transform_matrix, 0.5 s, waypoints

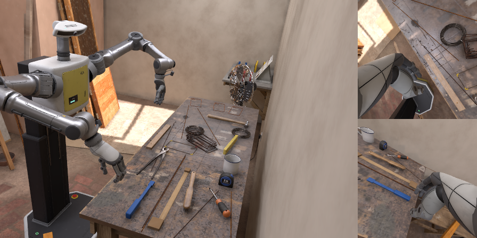R 597 -452 190, -4 12 -99, 100 -6 -5, 43, tips 14 21 134, 24 80 136, 6 81 136, -11 81 131. L 476 347 201, 2 -64 -77, 3 -77 64, 24, tips 15 -31 134, 25 -70 136, 6 -71 135, -11 -71 131. Base. Camera 1069 -1297 865, -24 88 -41, 95 30 9
right matrix: 0.067 0.997 -0.040 0.597 0.991 -0.061 0.123 -0.452 0.120 -0.048 -0.992 0.190; gripper: 0.043; thumb: 0.014 0.021 0.134; index: 0.024 0.080 0.136; middle: 0.006 0.081 0.136; ring: -0.011 0.081 0.131
left matrix: 0.999 0.029 0.020 0.476 0.035 -0.765 -0.643 0.347 -0.004 0.643 -0.766 0.201; gripper: 0.024; thumb: 0.015 -0.031 0.134; index: 0.025 -0.070 0.136; middle: 0.006 -0.071 0.135; ring: -0.011 -0.071 0.131
base: 0.000 0.000 0.000

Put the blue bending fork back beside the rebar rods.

right matrix: 0.066 0.997 -0.045 0.596 0.990 -0.060 0.125 -0.453 0.122 -0.052 -0.991 0.191; ring: -0.011 0.080 0.131
left matrix: 0.999 0.029 0.020 0.476 0.035 -0.766 -0.642 0.347 -0.003 0.643 -0.766 0.201; index: 0.025 -0.071 0.135; middle: 0.007 -0.071 0.135
